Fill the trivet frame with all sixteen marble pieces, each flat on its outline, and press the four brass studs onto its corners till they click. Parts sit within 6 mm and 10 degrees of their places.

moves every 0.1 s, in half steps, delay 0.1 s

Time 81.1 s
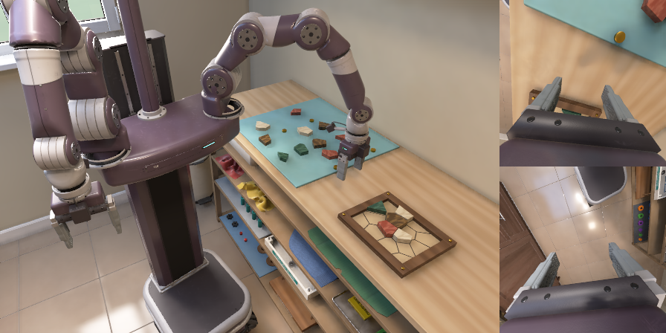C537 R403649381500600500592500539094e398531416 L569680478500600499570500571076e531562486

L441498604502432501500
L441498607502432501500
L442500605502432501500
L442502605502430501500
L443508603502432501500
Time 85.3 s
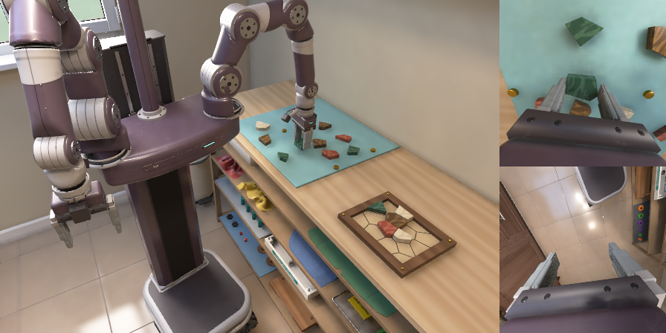C537 R403649381500600500592500539094e398531416 L541687529500600500461500592060e522563520

hold
L502492488
L509484468
L520474440
L530468411
L538472393
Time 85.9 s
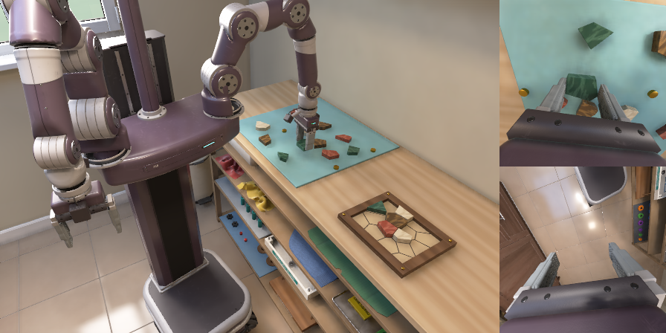C537 R403649382500600500592500539094e398531416 L544683520500600501461499592060e523559510

L539480387498500499500
L540488385
L539494384
L540496385
L540496385
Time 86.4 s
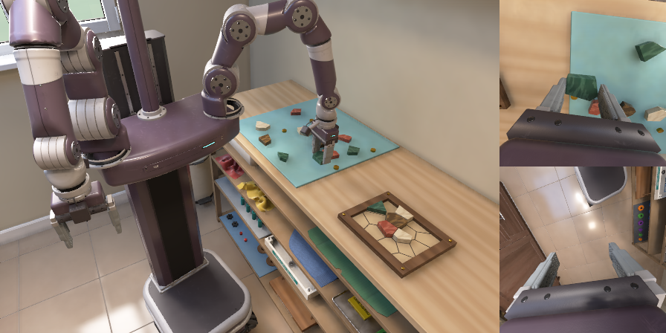C537 R403649381500600500592500539094e398531416 L555680490500600501461499592060e527559489

L540498385
L540498385497498498500
L540496385
L540496385
L540498385
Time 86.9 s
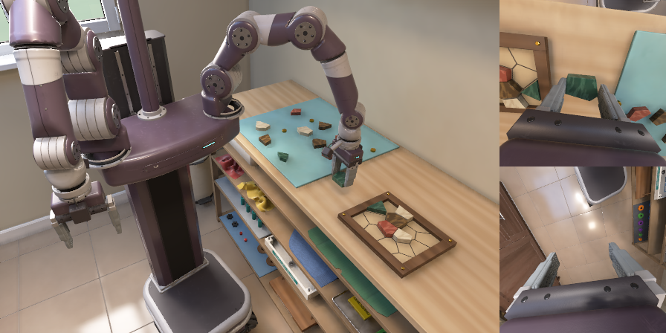C537 R403649381500600500592500539094e398531416 L567680460500600501460499592060e530565470

L540500385
L540506385
L539516391
L533524410
L524526433
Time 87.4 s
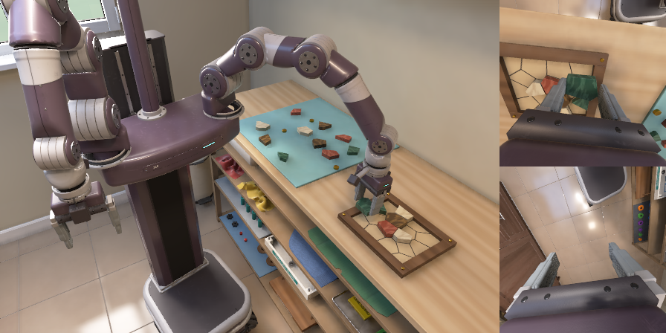C537 R403649381500600500592500539094e398531416 L578683430500600501460499592060e533581455

L512520463
L503514486498500499500
L501506498
hold
hold
